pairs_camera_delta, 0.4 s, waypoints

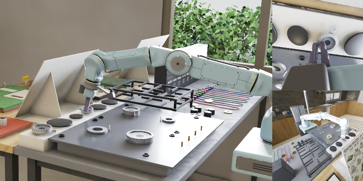R -202 72 1842, -25 93 26, 9 -24 97, 7. Base. Camera 585, 5 -97 -23

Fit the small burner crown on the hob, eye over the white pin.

position x=+24 y=-29 z=-10 rotation rx=+0.1 ry=-3.3 rz=-0.7 grip=-7
